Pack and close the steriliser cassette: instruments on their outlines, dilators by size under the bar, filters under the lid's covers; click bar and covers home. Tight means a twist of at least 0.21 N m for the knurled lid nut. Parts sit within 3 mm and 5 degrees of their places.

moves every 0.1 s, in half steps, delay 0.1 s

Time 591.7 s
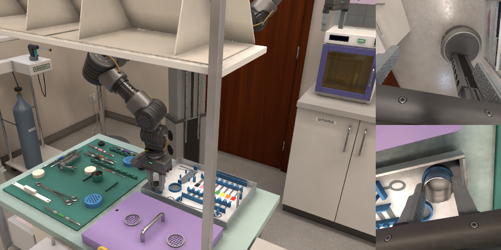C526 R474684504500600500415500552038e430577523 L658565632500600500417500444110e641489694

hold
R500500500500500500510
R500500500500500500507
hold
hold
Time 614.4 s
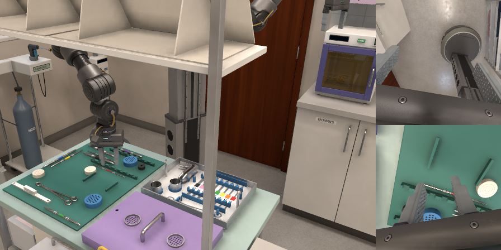C526 R430667516500600500400500503038e395563552 L658565632500600500417500444110e641489694

R429502487500574500500e483498525
R429500487500574500500e486500524
R427502489500576500500e489496519
R427502489499576502500e491498516
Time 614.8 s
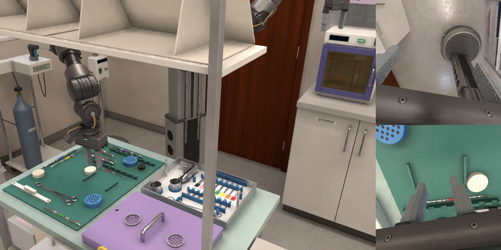C526 R416667514500600500414500550035e391562557 L658565632500600500417500444110e640490694

R427502489499576502500e495500514
R430500488500574500500
R427500489500574500500
R426502488500574500500
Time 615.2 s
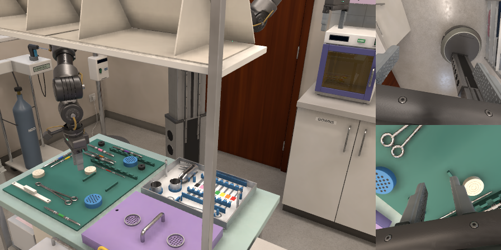C526 R403667512500600500448500585035e390562560 L657565632500600500417500444110e641489694

R427502489500574500500
R427502489500576500500
R429502487500576500500
R429502487499574502500
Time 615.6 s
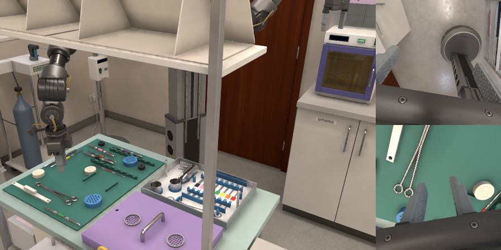C526 R389668509501600500495500600035e390562560 L657565632500600500417500444110e641489694

R432500490501568503500
R442500492500560500500
R457500492500546500500
R469500496500532500500
